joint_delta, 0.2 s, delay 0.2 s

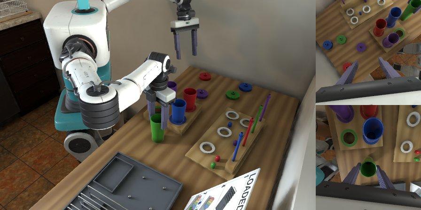R joints 116 77 -117 136 -88 84 24, 309 -295 951, 0 0 -100, 55 -83 0, 59. L joints 107 28 -98 89 -72 76 -12, 508 54 1049, 8 -25 -97, -95 -31 0, 80. Torso joints 384. Base. Camera 194 -978 1578, 13 77 -62, 99 -16 1

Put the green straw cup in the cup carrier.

R552499496498541524496490 L499500499501499499500500 T501 B500500500
